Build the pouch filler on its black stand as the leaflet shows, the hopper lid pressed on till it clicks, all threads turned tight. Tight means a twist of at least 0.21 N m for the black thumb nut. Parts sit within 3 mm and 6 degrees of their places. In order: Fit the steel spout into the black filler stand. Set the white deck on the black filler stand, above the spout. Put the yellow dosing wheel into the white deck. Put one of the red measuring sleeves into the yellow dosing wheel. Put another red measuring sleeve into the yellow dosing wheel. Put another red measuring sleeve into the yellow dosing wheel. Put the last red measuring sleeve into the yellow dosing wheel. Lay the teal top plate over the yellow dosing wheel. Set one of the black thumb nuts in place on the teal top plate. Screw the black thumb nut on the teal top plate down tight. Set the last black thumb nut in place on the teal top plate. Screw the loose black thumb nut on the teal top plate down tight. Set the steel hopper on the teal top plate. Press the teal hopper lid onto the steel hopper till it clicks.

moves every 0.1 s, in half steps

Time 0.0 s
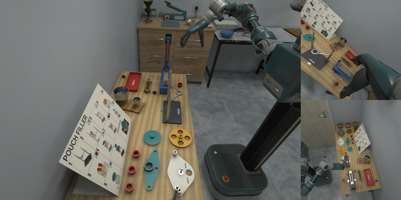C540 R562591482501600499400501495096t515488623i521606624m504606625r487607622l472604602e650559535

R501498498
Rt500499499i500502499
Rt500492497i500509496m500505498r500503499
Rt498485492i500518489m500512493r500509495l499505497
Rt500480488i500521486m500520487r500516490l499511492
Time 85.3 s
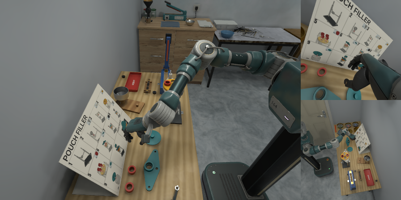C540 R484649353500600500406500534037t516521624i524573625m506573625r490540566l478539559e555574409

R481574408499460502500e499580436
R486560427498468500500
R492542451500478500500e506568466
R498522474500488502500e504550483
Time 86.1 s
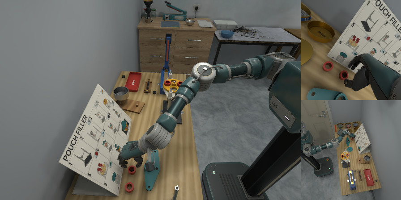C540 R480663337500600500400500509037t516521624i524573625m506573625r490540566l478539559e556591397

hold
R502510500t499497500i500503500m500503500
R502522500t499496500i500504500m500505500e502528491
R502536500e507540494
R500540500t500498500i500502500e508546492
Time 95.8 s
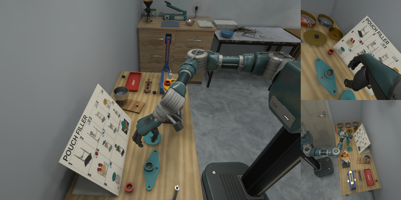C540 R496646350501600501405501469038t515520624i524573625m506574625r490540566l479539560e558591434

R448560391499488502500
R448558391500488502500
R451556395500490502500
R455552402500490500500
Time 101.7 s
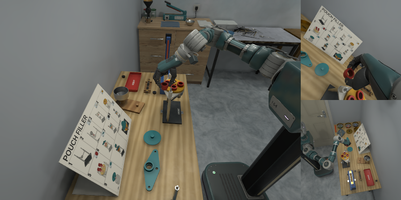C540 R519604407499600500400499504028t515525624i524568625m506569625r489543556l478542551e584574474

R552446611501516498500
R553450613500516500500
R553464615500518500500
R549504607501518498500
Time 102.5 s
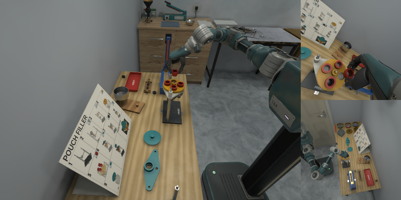C540 R534613442500600500402500522028t515525625i524568625m506569625r489543556l478542551e617581492

R501550498
R501522498
hold
hold
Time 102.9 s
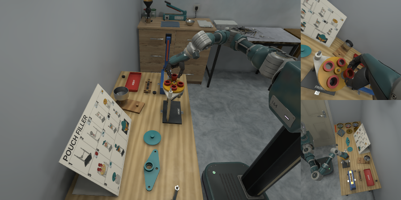C540 R534618442500600501402500522028t516525625i524568625m506569625r489543556l478542551e618583493

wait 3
R501498496
hold
R501498496
hold
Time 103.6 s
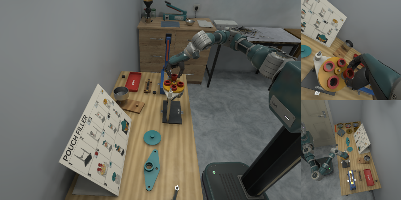C540 R534617442500600501402500522028t516525625i524568625m506569625r489543556l478542551e617583493

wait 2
R501500498
R502504500
R502508500
R504510499499500502500
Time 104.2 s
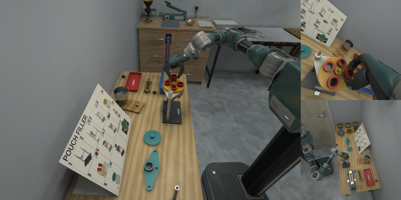C540 R534618442500600501402500522028t516525625i524568625m506569625r489543556l478542551e618583493

R503508497
R503508497
R501508498
R502510500
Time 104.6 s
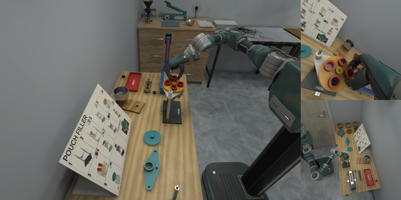C540 R534620442499600500402499522028t516525625i524568625m506569625r489543556l478542551e619583493

R502508500t501514496m500494498
R501506498
R501504498
R500506498
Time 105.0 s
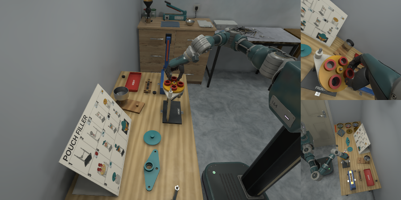C540 R534622442499600500402500522028t515525624i524568625m506569625r489543556l478542551e619584493

R500506498
R500504498
R501502498
hold
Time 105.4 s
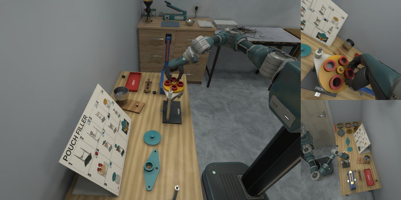C540 R533623442499600500402500522028t515525624i524568625m506569625r489543556l478542551e619584493

hold
hold
Rt501507499i499496499m500497499
Rt500499500i500499500m500499500
Ri500501500m500501500
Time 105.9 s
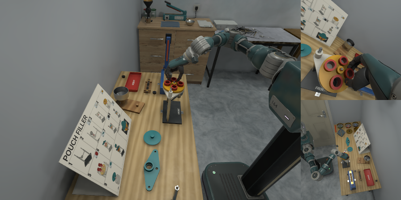C540 R533623442499600500402500522031t515523625i524568626m506569625r489543556l478542551e619584493

Rt500499500i500502500m500502500
Rt500499500i500503500m500503500
Rt500498500i500503500m500503500
Rt500498500
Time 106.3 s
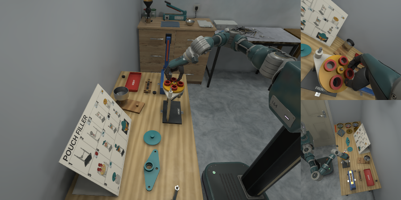C540 R533623442499600500402499522036t515521624i524572626m506573625r489543556l478542551e619584493

Ri500502500m500501500r500499502l500499501
Rr500498506l501498505
Rr500498504l500498504
Rr501497504l501498506
Rr500499505
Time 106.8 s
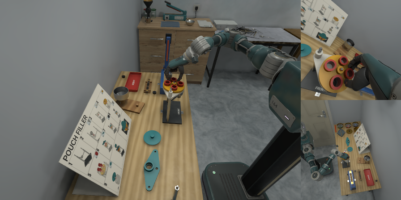C540 R533623442499600500402499522037t515521624i524573626m506573625r490540561l478540555e619584493

Rl501500504
Ri499500500r500501503
R501490498r500500502
R503476497r500500501
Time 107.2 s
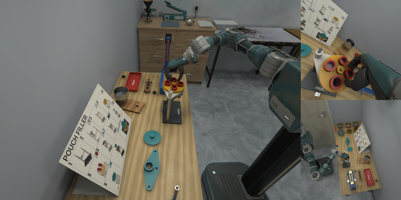C540 R533623442499600500402500522037t515521624i524573626m506573625r490540565l479539559e619584493

R503450497
R501418496e488480495
R494400477500502500500e464470488
R485402446500506500500e435462477
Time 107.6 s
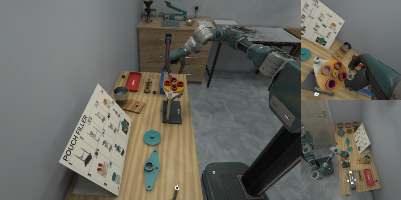C540 R533608441499600500403499522037t515521624i523573626m506573625r490540566l479539559e615580492

R474436414500508500500
R465486391500510500500
R460528382500512500500
R462548380500512500500
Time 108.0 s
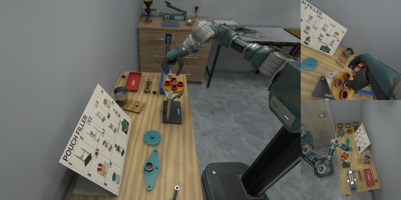C540 R526603421500600500404500529037t515521624i523573626m506573625r490540566l479539559e594574482

R464552379500512500500
R464552381500512500500
R462552382500510500500
R462552382500510500500e422506402
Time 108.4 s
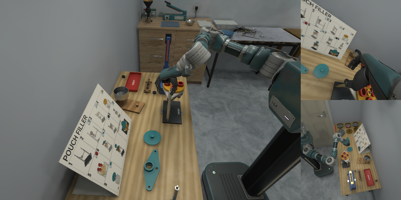C540 R518614396500600500407500537037t515521624i523573626m506573625r490540566l479539559e573575463

R462552382499512502500e427512390
R464550381499512502500
R464552381500512500500
R462550382500512500500
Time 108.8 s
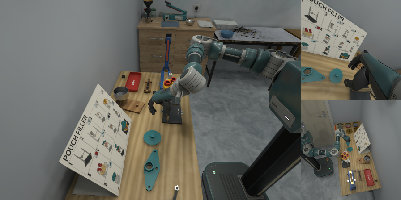C540 R510625372500600500411500545037t515521624i523573626m506573625r490540566l479539559e559578439

R463554386500510502500
R464560389499510502500
R469576401499510502500
R475594416500508500500
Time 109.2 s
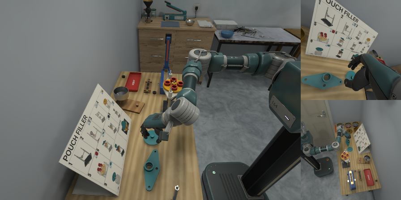C540 R502638349500600500415500552037t515521624i523573626m506573625r490540566l479539559e554585413

R481606441500506502500
R490608467
R497592488
R500564498e508548490
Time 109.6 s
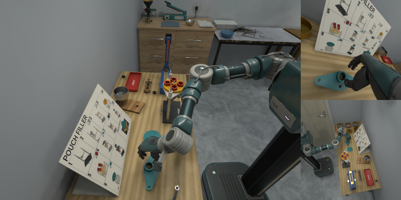C540 R499659340500600501416500554037t515521624i523573626m506573625r490540566l479539559e556596401

R500534502e505536497
R502514501
hold
hold
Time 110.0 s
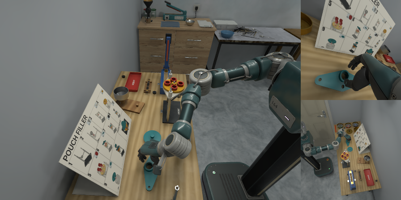C540 R499664341499600500416499554037t515521624i523573626m506573625r490540566l479539559e556600401

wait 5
R502500501t500495500i500505500m500505500
Rt500491500i500509500m500509500
R502500500
Rm500504500
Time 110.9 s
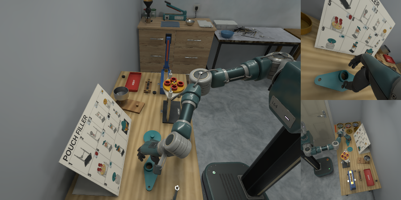C540 R499664341499600500416499554052t515513625i523581626m506581625r490540566l479539559e556600401

hold
hold
R502504500
R504514501500500498500
R505528503
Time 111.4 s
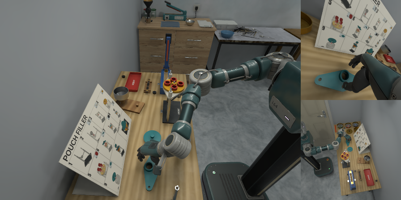C540 R499665341500600500416500554055t515512624i523582626m507582625r490540566l479539559e556601401

R505538505
R503540503
R502532500e507526494
R504522499e507526496
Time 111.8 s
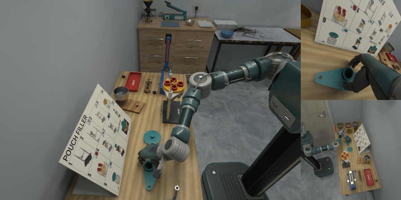C540 R499673341500600500416500554055t515512624i523582626m507582625r490540566l479539559e557605400

hold
hold
hold
Rt500504500i500497500m500497500
Rt500506500i500495500m500495500
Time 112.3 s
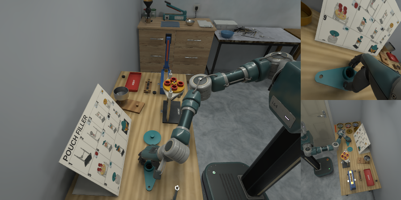C540 R499674341500600500416500554052t515514625i523580626m506580625r490540566l479539559e558607400

Rt500506500m500495500
Rt500505500i500495500m500495500
Rt500504500i500495500m500495500
Rt500504500i500494500m500495500
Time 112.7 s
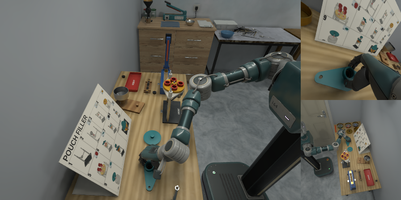C540 R499674341500600500416500554040t515519625i523575626m506574625r490540566l479539559e558607400

Rt500499500i500499500m500495500
Rt500505499i500497499m500498499
Rt501515497i500494498m500495498r500501498l500500498
Rt502524495i499489498m499492497r500500497
R502496500t502523494i499489498m499490497r500500497l501500497
R502484500t502523494i499487498m500489497r500500497
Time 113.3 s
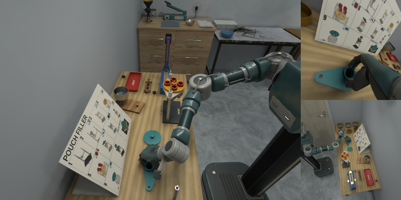C540 R499674341500600500416500554037t515521624i524573625m506573625r490540563l479540557e558607400

R500466500r500500497l501501498
R500438500i498486497r500500497l500500498
R501410504r500500497l500500498
R497390519500498500500
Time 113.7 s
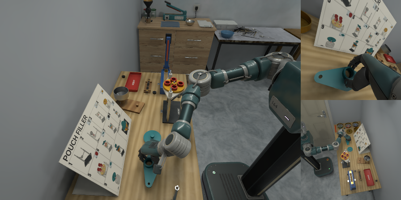C540 R499663342500600500416500554036t515521624i524573626m507572625r490540560l479540555e556601403

R491384539r500501497l500501498
R486394567
R482408587500498500500e500460582
R482420599r500501499l500501498
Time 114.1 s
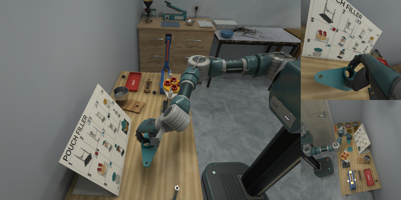C540 R496641354500600500415500553036t515521624i524573626m507572625r490541557l478541553e555589416

R482426603500498500500
R489428604502496500500
R498428606r499501499
R512430604500498500500
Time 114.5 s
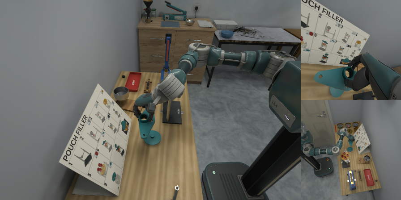C540 R493628374500600500414500551036t515521624i524573626m507572625r490542557l478542551e558582435

R522432606500498500500
R536434602
R547436599501498498500
R557438597500498500500
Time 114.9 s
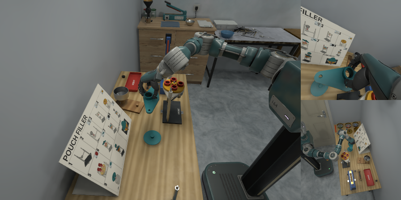C540 R500612398500600500413500550036t515521624i524573626m507572625r490542556l478542551e567576455

R565442595500498500500
R569442594
R569444594501498498500
R567454595501496498500
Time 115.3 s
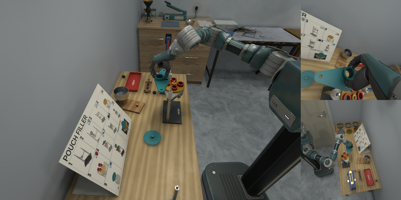C540 R513601419500600500413500548036t515521624i524573626m507572625r489542556l478542551e582573473

R566470593
R552516569
R533556541
R512564516
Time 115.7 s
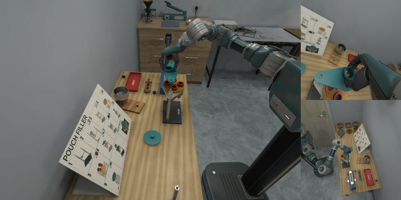C540 R524603434500600500412500547036t515521624i524573626m507572625r489542556l478542551e597576484

R503544503
R501522498
hold
hold
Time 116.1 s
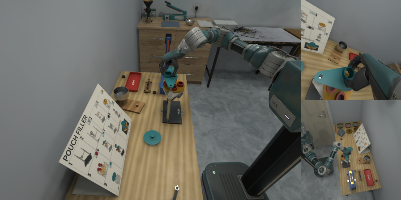C540 R524609435501600500412501547036t515521624i524573626m507572625r489542556l478542551e598579485

hold
hold
R501500498500498502500
R501504498499496502500
R501508498
